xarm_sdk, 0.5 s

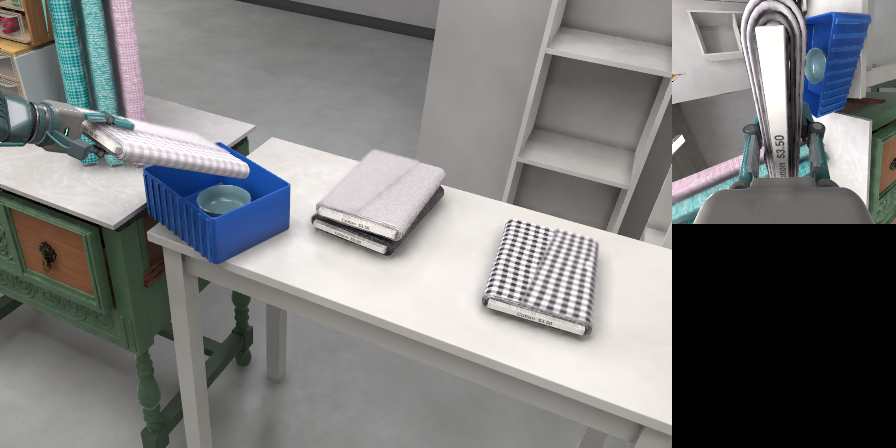R 558 -474 270, 85 -29 -44, -42 14 -90, 34. Base. Camera -162 -1202 776, 76 33 -57, 43 -90 6
arm.set_servo_cartesian([557.7, -473.9, 270.1, -116.1, -0.1, -109.0])
arm.set_gripper_position(305)
base.move(0.0, 0.0, 0.0)

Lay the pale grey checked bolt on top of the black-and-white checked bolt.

arm.set_servo_cartesian([557.3, -475.8, 270.7, -115.3, 0.1, -108.9])
arm.set_gripper_position(0)
base.move(0.9, -102.3, 0.0)
